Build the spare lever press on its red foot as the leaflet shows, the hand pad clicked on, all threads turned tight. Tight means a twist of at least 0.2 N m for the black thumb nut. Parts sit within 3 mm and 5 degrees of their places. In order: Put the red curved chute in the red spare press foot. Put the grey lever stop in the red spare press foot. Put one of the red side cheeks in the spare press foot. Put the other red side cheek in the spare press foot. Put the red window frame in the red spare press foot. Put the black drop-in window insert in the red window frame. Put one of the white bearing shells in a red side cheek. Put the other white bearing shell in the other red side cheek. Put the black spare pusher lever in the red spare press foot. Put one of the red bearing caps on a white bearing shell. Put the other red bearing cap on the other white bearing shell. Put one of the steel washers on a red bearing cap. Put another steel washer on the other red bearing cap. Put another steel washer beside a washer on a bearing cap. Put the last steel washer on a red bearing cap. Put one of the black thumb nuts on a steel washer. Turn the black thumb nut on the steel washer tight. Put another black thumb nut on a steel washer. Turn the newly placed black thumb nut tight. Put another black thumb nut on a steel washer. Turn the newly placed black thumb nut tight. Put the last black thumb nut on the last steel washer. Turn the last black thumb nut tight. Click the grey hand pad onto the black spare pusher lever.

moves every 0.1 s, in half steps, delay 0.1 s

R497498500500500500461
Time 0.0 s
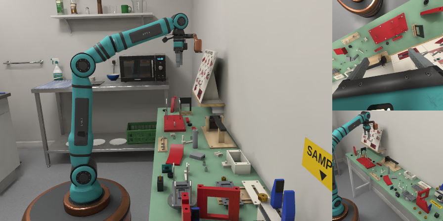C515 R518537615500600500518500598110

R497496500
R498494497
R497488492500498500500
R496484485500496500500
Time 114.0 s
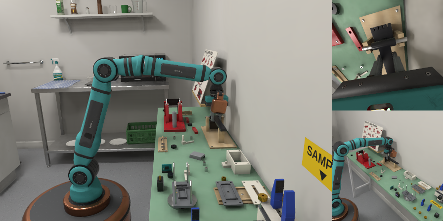C515 R563605571500600500600500500028

R498436501
R497408500
R496382501
R490362503
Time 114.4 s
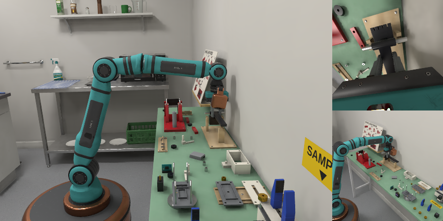C515 R563597572500600500600500500028

R476356511
R456362521
R423390538
R396420552
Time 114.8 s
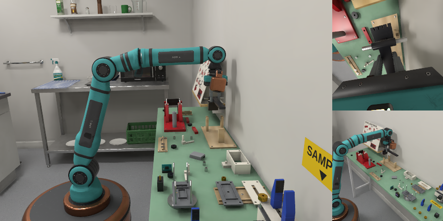C515 R560576573500600500600500500028

R371452565
R356474572
R351488581
R351494586
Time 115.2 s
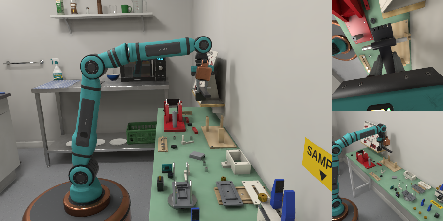C515 R540566584500600500600500500028

R360496597
R371496608
R392500622
R416506634
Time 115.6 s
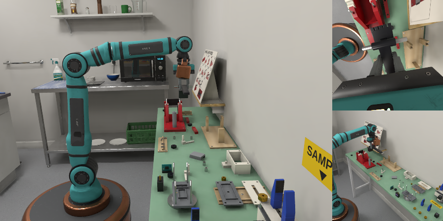C515 R521566597500600500600500500028

R444522638
R467544631
R483574606
R491600574
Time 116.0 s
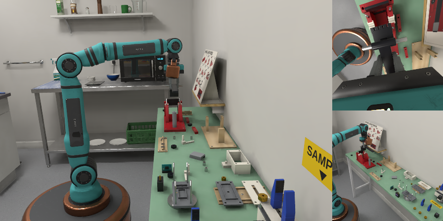C515 R509570620500600499600500500028

R497612542
R499610521
R499590508
R498566501
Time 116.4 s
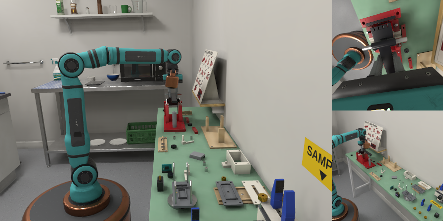C515 R509587627500600500600500501028

R497540500
R499522498
hold
hold
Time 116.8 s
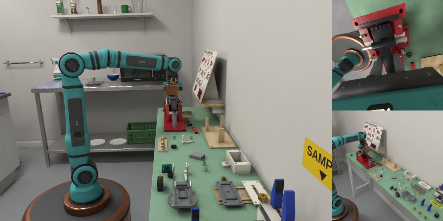C515 R509595627500600500600500501028

hold
hold
R498502497
R498506497
R498510497
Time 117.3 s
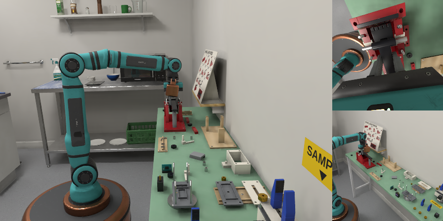C515 R509595627500600500600500501028

R497512500
R497512500
R497512500
hold
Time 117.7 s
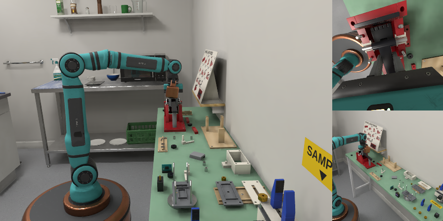C515 R509598627500600500600500500028

hold
hold
hold
R499498498500500500510
R499498498500500500507
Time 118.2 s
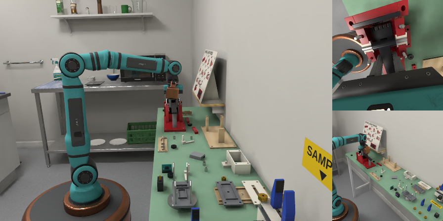C515 R509599627500600500600500500028

hold
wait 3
R497496500
R497492500
R497480500
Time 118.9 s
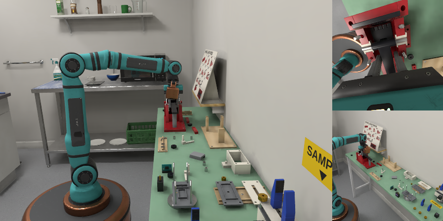C515 R509599627500600500600500500035

R499466496
R503448490
R510436477497498500500
R528438451494496499500
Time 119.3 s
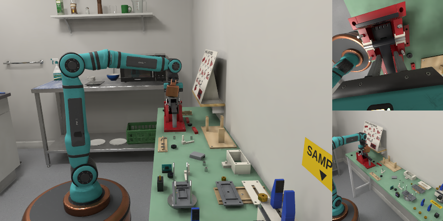C515 R509595627500600500600500501035

R547450424489496498500
R566474395486494498500
R577496376482492499500
R583516364480492497500
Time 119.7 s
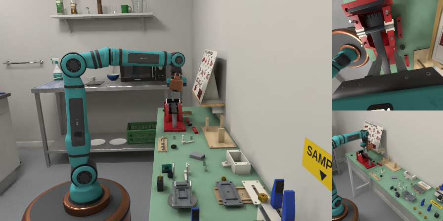C515 R516587617500600496600500503035

R586532362479492499500
R579548369480492497500
R571564385482492499500
R552576413
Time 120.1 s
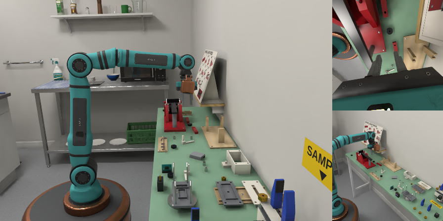C515 R529591597501599486600500507035

R535582441490496500500
R517572467
R507560482
R502538493
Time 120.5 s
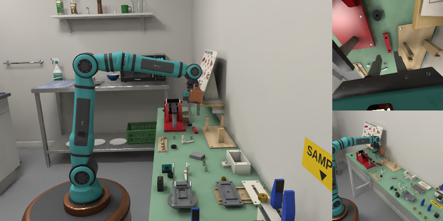C515 R536604585501598480600501510035

R499522496499500498500
hold
R497502500
hold
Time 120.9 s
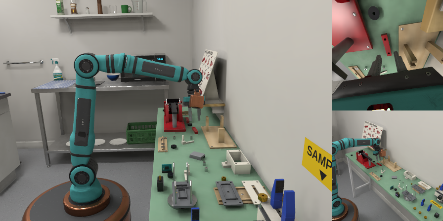C515 R537608585502598479600500510035

hold
hold
R499510498500500500496
R499522498
R499544498
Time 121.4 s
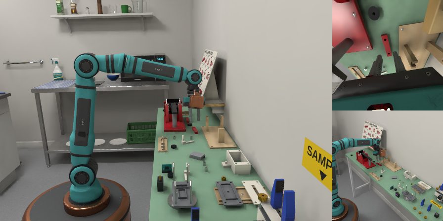C515 R537609585502598479600500510031

R499558498
R497558500
R497546500
R497528500
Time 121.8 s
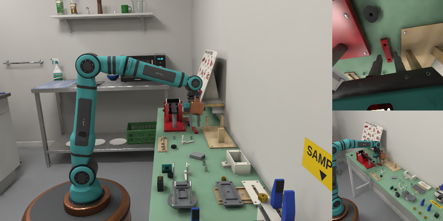C515 R537618585502598479600501510031

hold
hold
hold
hold
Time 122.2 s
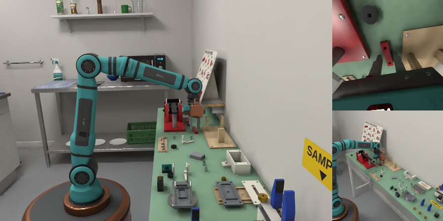C515 R537620585502598479600500510031

R499498498502500499469
hold
hold
hold
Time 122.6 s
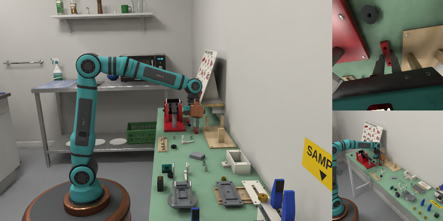C515 R537620584502598480600500510017

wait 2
R497494500
R497490500
R497478502
R496462505
R494438515500502500500
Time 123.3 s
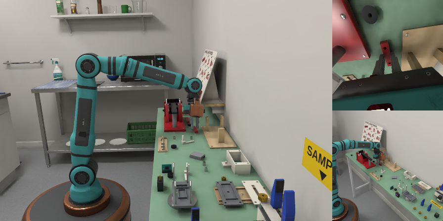C515 R537618585502598480600500510017

R489414528
R480394553500504500500
R471384577
R462384602500504500500
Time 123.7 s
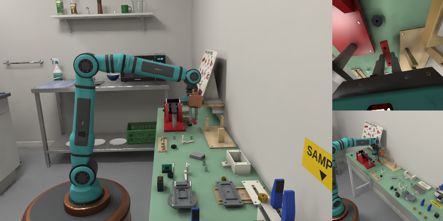C515 R535606590502598479600500508017

R457390621500506500500
R452398635500506500500
R448406643501508502500
R449418644501508502500
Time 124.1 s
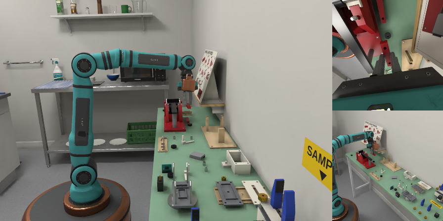C515 R528588611502598479600499505017

R450434639
R457462621501506502500
R463490596
R474512565
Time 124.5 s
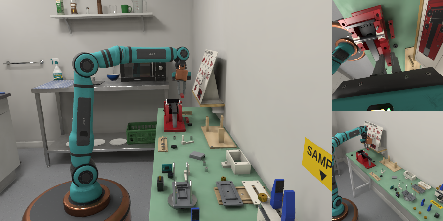C515 R521580631500598478600500502017

R485524539503502500500
R492522519
R496516508
hold
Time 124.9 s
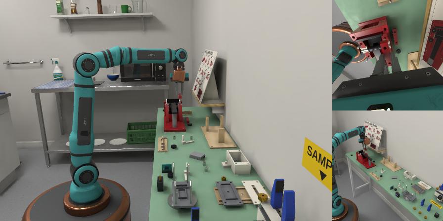C515 R519583636500598479600500501017

R497502500
hold
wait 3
R497502500
R497508500
